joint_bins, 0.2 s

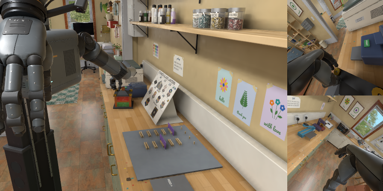R joints 60 114 -42 97 -100 91 -117, 479 -502 529, -1 0 -100, 50 -87 -1, 96, tips 17 -13 122, 29 106 123, 6 107 125, -18 107 121. L joints 24 45 122 47 -80 -64 73, -32 810 124, 0 1 -100, 96 -28 -1, 30, tips 15 -21 124, 25 -68 124, 6 -68 124, -13 -41 66. Torso joints 849. Base. Camera 741 -761 660, -31 89 -32, 94 33 0

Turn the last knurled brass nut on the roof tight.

128 126 128 126 127 128 127 255 128 128 128 128 128 128 128 128 128 128 128 128 130 126 127 132 128 128 127 74 129 127 128 128 128 128 128 128 128 128 128 128 128 128 128 128
